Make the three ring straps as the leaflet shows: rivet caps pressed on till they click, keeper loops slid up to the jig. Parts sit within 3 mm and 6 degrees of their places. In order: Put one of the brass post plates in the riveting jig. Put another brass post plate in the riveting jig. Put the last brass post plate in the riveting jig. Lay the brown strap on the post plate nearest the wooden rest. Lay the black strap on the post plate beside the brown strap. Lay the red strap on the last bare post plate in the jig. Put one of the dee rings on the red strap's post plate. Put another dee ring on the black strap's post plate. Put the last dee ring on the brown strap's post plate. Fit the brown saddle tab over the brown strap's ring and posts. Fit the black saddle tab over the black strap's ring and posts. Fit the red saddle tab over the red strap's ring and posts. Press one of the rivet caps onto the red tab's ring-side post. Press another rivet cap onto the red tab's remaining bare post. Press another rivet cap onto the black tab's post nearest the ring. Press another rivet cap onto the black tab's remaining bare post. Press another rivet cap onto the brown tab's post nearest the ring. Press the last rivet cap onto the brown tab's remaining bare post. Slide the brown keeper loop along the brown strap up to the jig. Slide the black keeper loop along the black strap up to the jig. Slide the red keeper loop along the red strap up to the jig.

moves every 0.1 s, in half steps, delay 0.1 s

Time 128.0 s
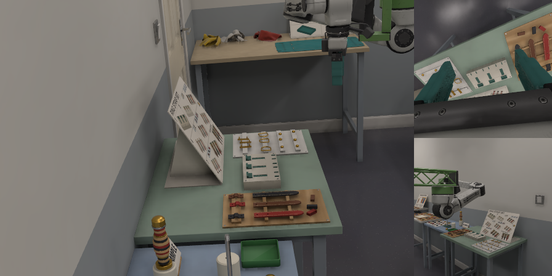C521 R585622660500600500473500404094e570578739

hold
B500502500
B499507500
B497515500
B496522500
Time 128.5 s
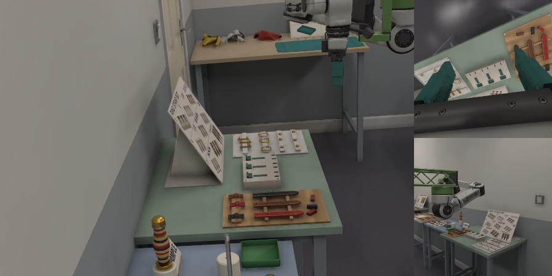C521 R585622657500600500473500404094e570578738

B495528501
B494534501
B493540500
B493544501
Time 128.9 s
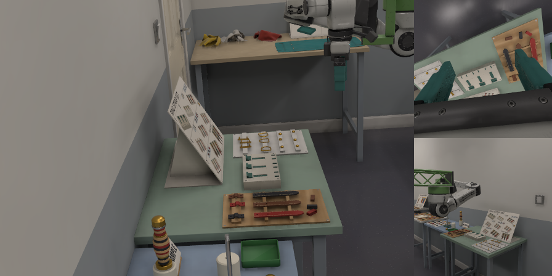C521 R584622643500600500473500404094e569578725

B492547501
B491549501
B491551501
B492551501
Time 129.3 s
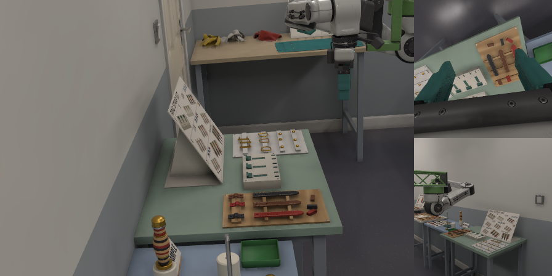C521 R582622622500600500474500403094e567578704

R500500500 B492549501
B492547501
B492544501
B493540501
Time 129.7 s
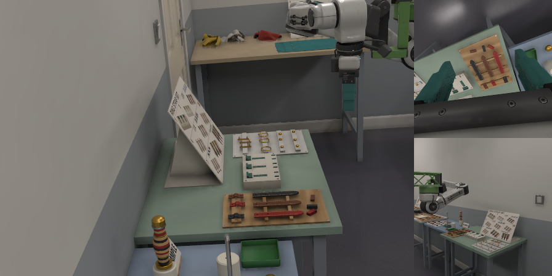C521 R580622600500600500474500403094e564578682

B494534500
B495528500
B497521501
B498514500
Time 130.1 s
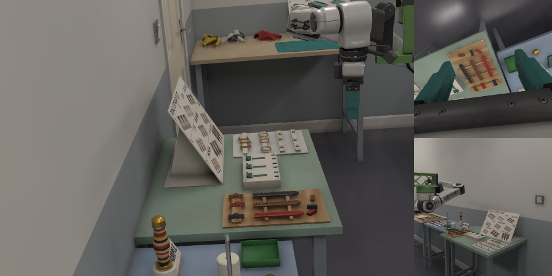C521 R579622586500600500474500403094e563578666

hold
hold
hold
hold
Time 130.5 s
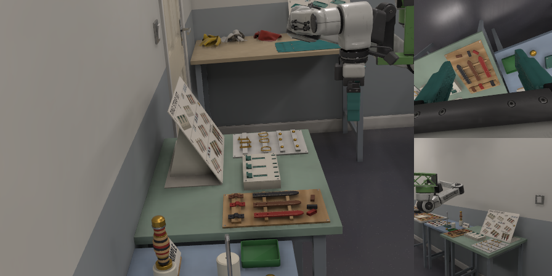C521 R578622583500600500474500403094e563578663

hold
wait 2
R502500499499500498500
R508500497498500497500
R514500495494502492500e499502506
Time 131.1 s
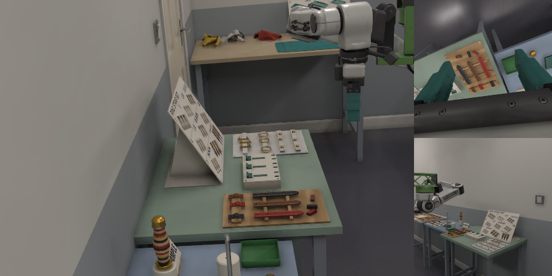C521 R579622583501600500474500403094e563578663

R520500490492502489500e499502508
R523500488489502485500e498504511
R529498486487504482500e497508512
R535494484483506477500e496510518
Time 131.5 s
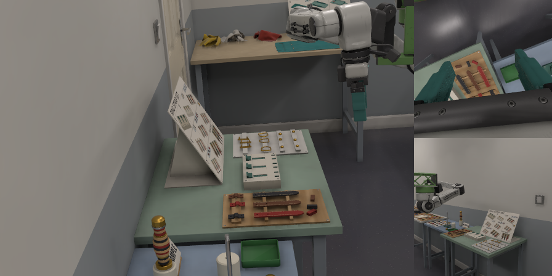C521 R583622581509599493472496404094e562579664

R542490479481506474500e496510518
R545486477480508470500e495512521
R547478476480512465500e495514524
R547470473477514462500e494518526
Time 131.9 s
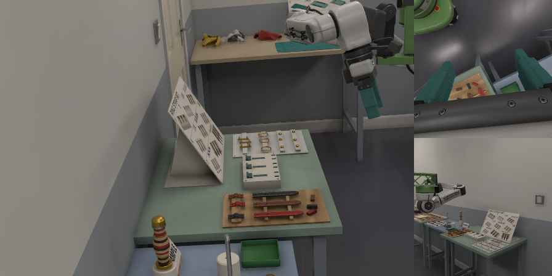C521 R592620576527594479466489407094e562581668

R548460470475516459500e496518528
R544450468475520456500e495518531
R540440466475524452500e496520532
R530430466474528447500e498520534
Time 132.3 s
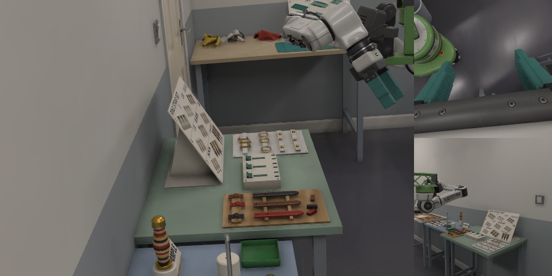C521 R601611570549577459450486415094e561584673

R518422467474532444500e497526537
R501412467478536442500e497528540
R485410469480538438500e500524540
R464408472480542435500e501526542
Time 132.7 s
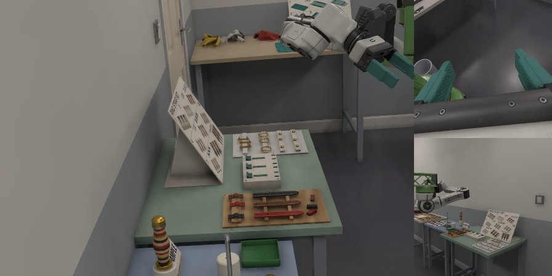C521 R603594563560546435428497431094e560588681

R442412475482546434500e502530543
R421420481486550431500e503532545
R401434486490552428500e505530541
R382450495492554429500e507528547
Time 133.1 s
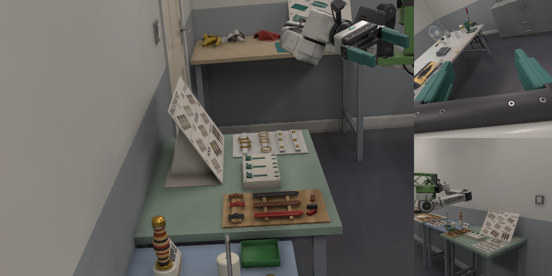C521 R590577558547510412414529457094e561593689

R368472505497556428500e509530546
R357496515503558426500e509532546
R354524527507558425500e512532543
R355552539510558426500
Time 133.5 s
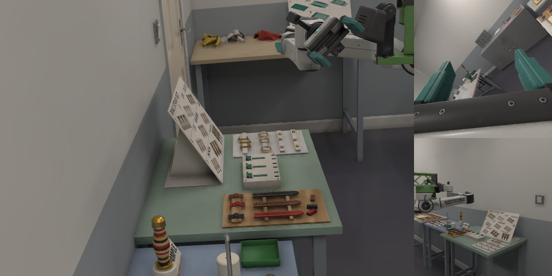C521 R562573560509494401430571489094e563598699

R365580552516556427500e516528545
R374600565519556424500e517528547
R390620583522558422500e521524549
R401630605522560415500e526518553
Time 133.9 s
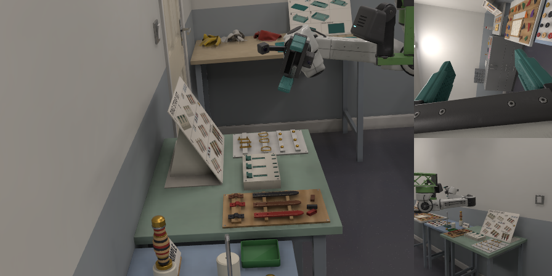C521 R535590572470511405479596517094e566604708

R409624633516564407500
R418604656507570401500e544494570
R433578666498574405500e548488569
R448552662488576412500e551480567
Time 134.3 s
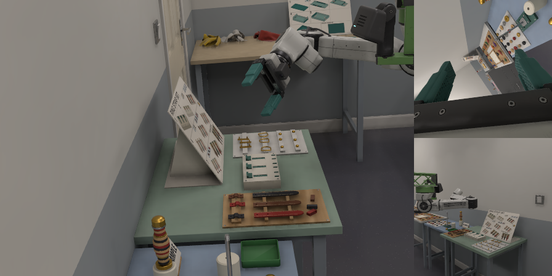C521 R517614601449546427552584516094e574606721

R463536656482574421500e554476564
R477532651480574428500e556476560
R490532649480574433500e556478553
R500536649484574435500e555482549
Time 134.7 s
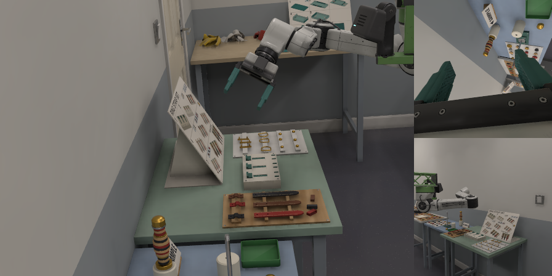C521 R511623634447566447585542468094e585603734

R510544653490574438500
R521556661495574442500
R530566659503570446500e553508538
R537568646509562451500e541520529
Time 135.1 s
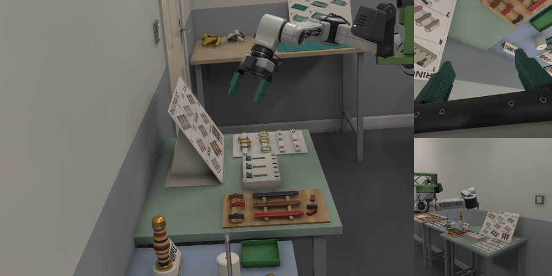C521 R515633666457584467565503424094e597601744

R543562630511554457500e535524524
R545554616513546463500e533518521
R546548603514540468500e531520519
R546542590512536472500e525520514
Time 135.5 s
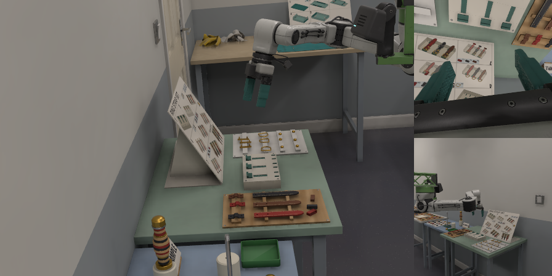C521 R524646692476596486532494405094e606605750

R545534579510532473500e524512512
R541528567510528476500e520514510
R537520554509522481500e516510508
R532516544507518485500e516506508
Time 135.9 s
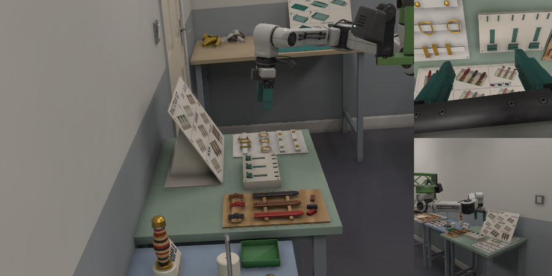C521 R534653708492600496509497400094e611609753

R526514533506514488500e512504506
R519508523506510491500e508502504
R511504512502506493500e500504500
R505500506
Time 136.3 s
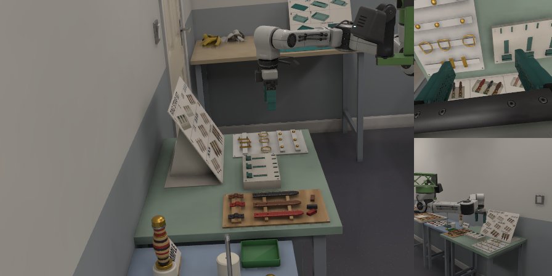C521 R539655714499600500500500400094e614610754

hold
hold
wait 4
R500500497
hold
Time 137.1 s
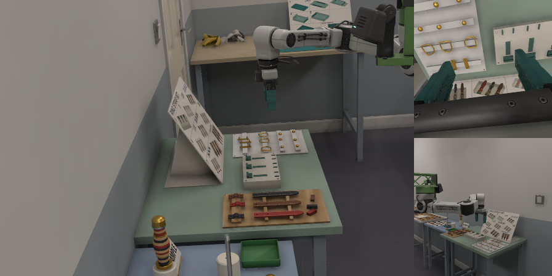C521 R539655714500600500499500400094e614611754

hold
hold
R492506506500500500460e498486501
R482514516500500500460e496474498
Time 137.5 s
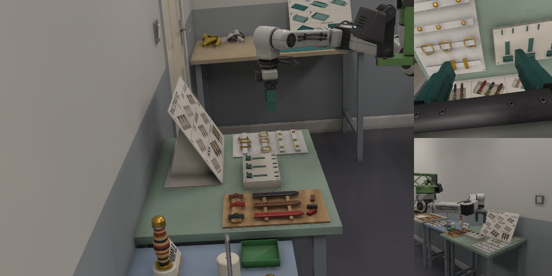C521 R539655714500600500499500400094e614611754

R465528530500500500460e489488495
R451540541e479514491
R441548548501500502460
R439554552501500502460
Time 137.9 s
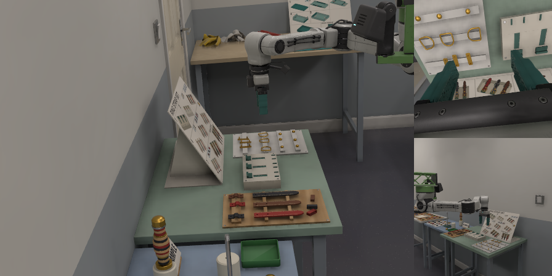C521 R531662721501600500499500400078e611609753

R439558552501500502460
R444564549501500502460e465530479
R456562537501500502466e471526481
R470556527e481538484
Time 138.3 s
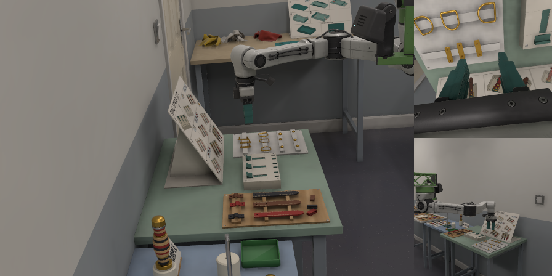C521 R519675732500600500499500400042e604616749

R483544515
R492530506
R497514502
hold
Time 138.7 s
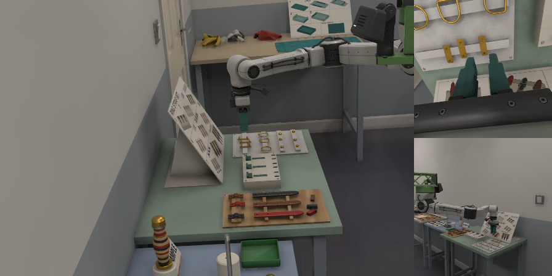C521 R516683734500600500499500400022e601622746

hold
hold
R502512499
R502526499
R502550499
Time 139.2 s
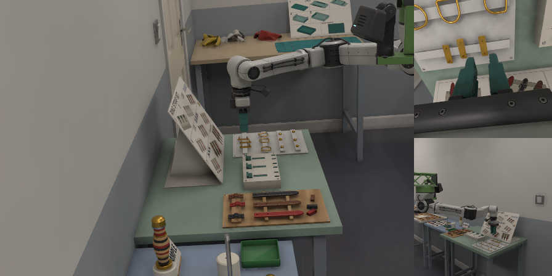C521 R516684734500600500499500400022e601623746

R500562500
R502562499
R502550499
R500534500
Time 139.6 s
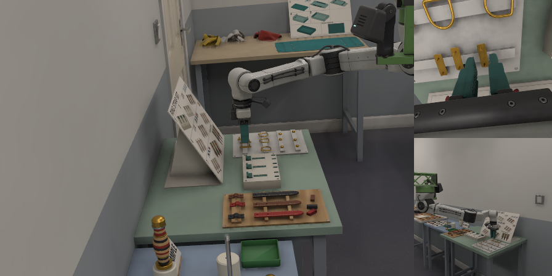C521 R516696734500600500499500400022e601630745

R500520500e499504498
hold
R501502502
hold
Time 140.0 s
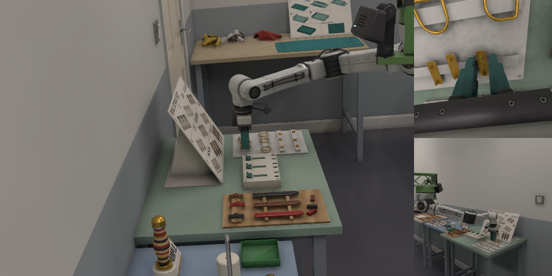C521 R516700734500600500499500400022e601631744

hold
R501502502500500500489
hold
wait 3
R500502500
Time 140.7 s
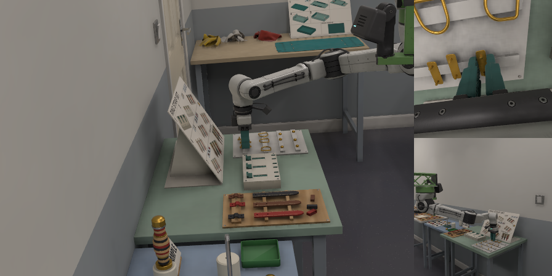C521 R516700734500600500499500400014e601631744

R500496500
R500484500
R503464488
R509448469500502500500
R515450442
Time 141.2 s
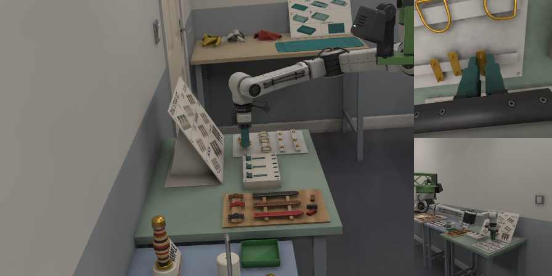C521 R516697734500600500499500400013e601630745

R521464417500502500500e501484504
R526482400
R529494394499504498500
R526502400
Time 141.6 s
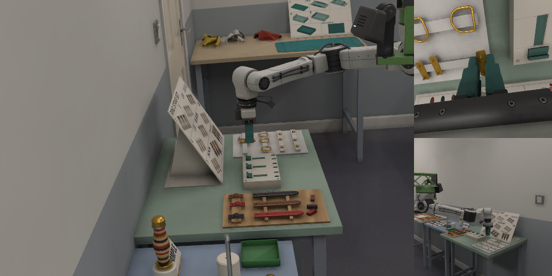C521 R520689718500600500498500400013e602627745

R523508413
R517514435500502500500e486510488
R510518460
R506516481
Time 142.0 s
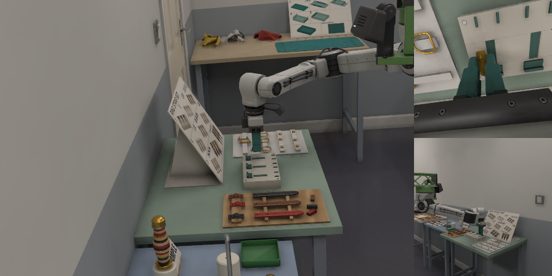C521 R525691700500600500496500400013e599631743

hold
hold
hold
hold
hold
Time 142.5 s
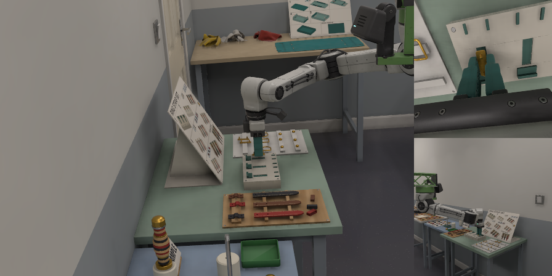C521 R525693697500600500496500400013e599632742

R498500501
hold
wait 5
R500508500
R500516500
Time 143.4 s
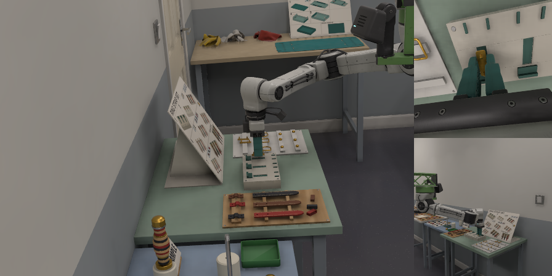C521 R525693697500600500496500400013e598632742

R502518499
R502512499
R500506500
R500502500
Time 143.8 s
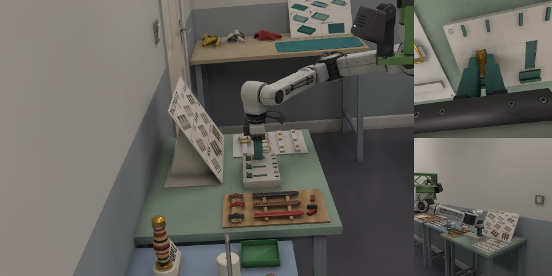C521 R525696697500600500495500400013e599634742

hold
hold
R500500500
R500498500
R500500500
R500502500
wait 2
R500498500
R502496499
R502498499
R500504500
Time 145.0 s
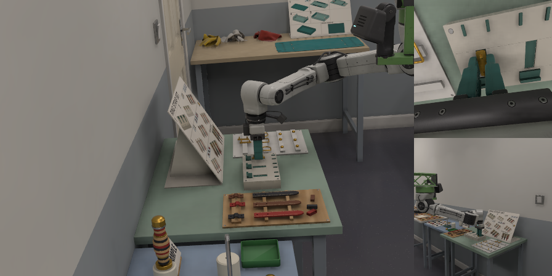C521 R525696697500600500496500400013e599634742

hold
hold
R500502500500500500509
hold
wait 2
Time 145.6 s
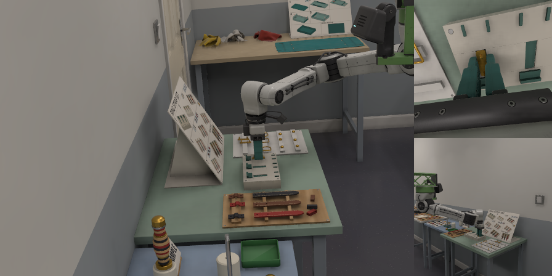C521 R525696697500600500496500400013e599634742

hold
hold
R500502497500500500490
hold
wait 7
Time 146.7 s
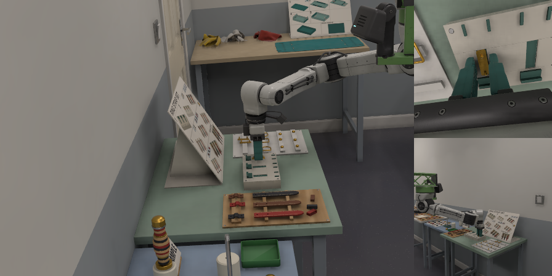C521 R525696698500600500495500400022e599634742

hold
hold
R500500500
hold
hold
R501500502500500500510
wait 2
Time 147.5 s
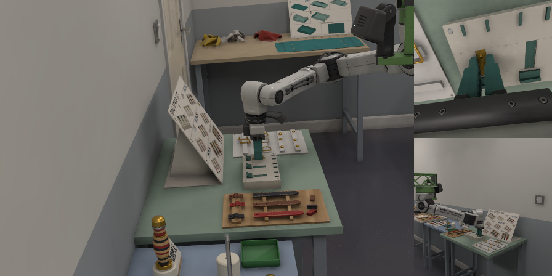C521 R525696697500600500495500400012e599634742

R500500500
hold
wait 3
R500486500
R498472504
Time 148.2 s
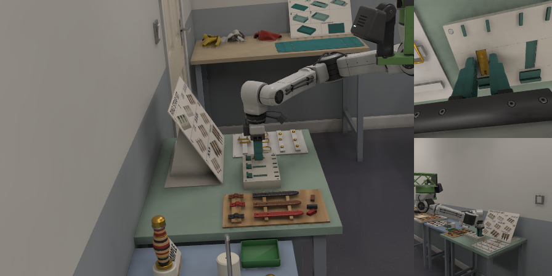C521 R525696697500600500495500400022e599634742

R495464524
R491466549e512472516
R487474577500502500500e516474518
R482484595e521478519
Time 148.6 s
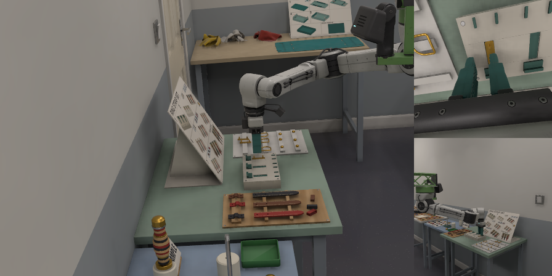C521 R524690702500600500495500400022e600630744

R479494604500502500500
R481498606500502500500
R481502606500504500500
R481506606
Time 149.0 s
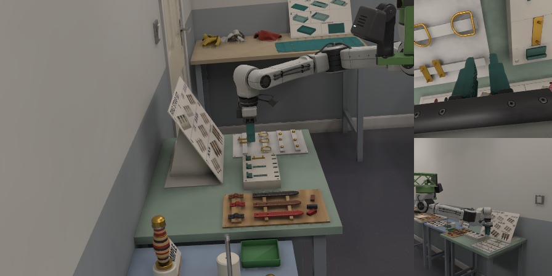C521 R520688723500600500494500400022e603627746

R483512592e497494500
R485518575501502502500e493496498
R490520547
R496522525
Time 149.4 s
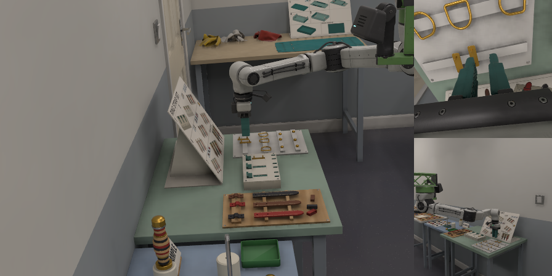C521 R517691743500600499492499400022e603626746

R499514508
hold
hold
hold
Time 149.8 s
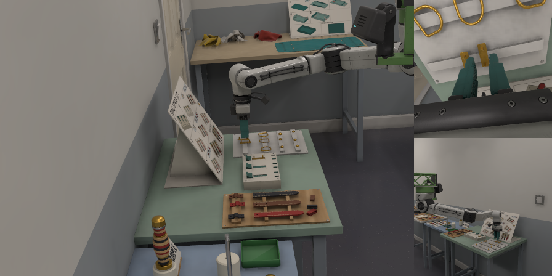C521 R517694746500600500492500400022e603628746

hold
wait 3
R500508497
R500518497
R502526499
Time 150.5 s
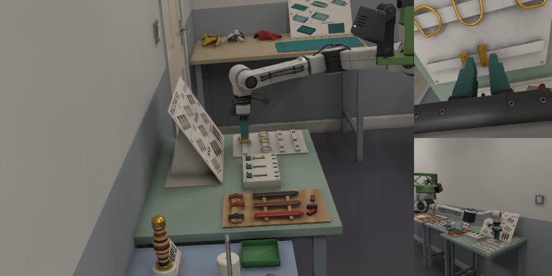C521 R517695746500600500492500400022e603628746

R500528500
R500522500
R500514500
hold
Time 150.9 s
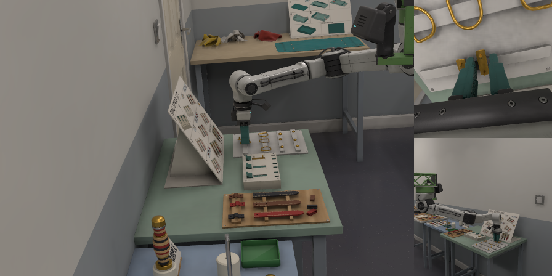C521 R517700746500600500492500400022e602631745

hold
R500502500499500498489
hold
R500502500500500500500
hold
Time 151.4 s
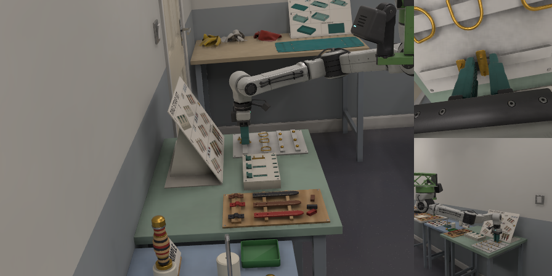C521 R517700746500600500492500400020e602631745

R499500496
R499488496
R501474492
R505458469e504476509
